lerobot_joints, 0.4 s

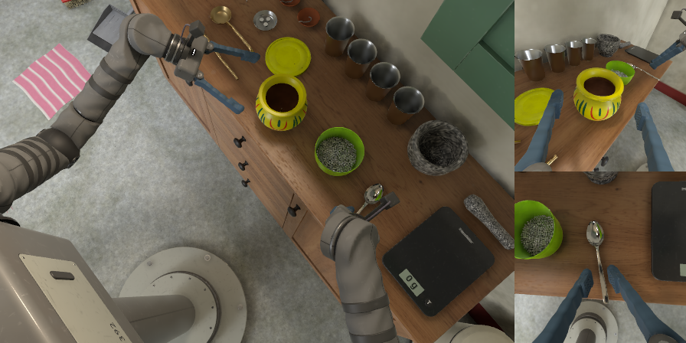R joints 56 41 -67 110 -163 100 23, 573 -171 868, 40 5 -92, 13 -99 0, 26. L joints 15 25 6 101 -130 91 -77, 591 230 929, 51 -75 -42, -83 -56 0, 124. Camera 311 -148 1772, 18 22 -96, 76 -65 -1
{"right_j1.pos": 56.4, "right_j2.pos": 41.5, "right_j3.pos": -66.8, "right_j4.pos": 109.8, "right_j5.pos": -163.5, "right_j6.pos": 100.5, "right_j7.pos": 22.9, "right_grip.pos": 21, "left_j1.pos": 15.3, "left_j2.pos": 25.1, "left_j3.pos": 5.9, "left_j4.pos": 100.9, "left_j5.pos": -130.1, "left_j6.pos": 90.6, "left_j7.pos": -76.7, "left_grip.pos": 100}

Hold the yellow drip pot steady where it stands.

{"right_j1.pos": 58.0, "right_j2.pos": 41.4, "right_j3.pos": -71.6, "right_j4.pos": 106.8, "right_j5.pos": -161.1, "right_j6.pos": 94.5, "right_j7.pos": 26.3, "right_grip.pos": 21, "left_j1.pos": 17.4, "left_j2.pos": 21.8, "left_j3.pos": 2.7, "left_j4.pos": 97.2, "left_j5.pos": -132.3, "left_j6.pos": 87.8, "left_j7.pos": -77.1, "left_grip.pos": 100}
